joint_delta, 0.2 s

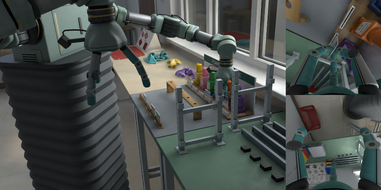R joints 98 55 -79 113 -126 131 101, 436 -285 400, 0 0 -100, 0 100 0, 142, tips 0 -82 147, 71 41 147, -71 41 147. L joints 67 45 -83 54 -122 86 83, 567 435 91, 0 -2 -100, -15 99 -2, 0, tips 0 8 145, 9 -5 146, -6 -2 145. Torso joints 492. Base. Camera 792 -807 620, -43 82 -37, 90 43 -9

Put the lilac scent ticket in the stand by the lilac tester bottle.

L483487505473508482486499t500492495i486508491m511505493 B500500500
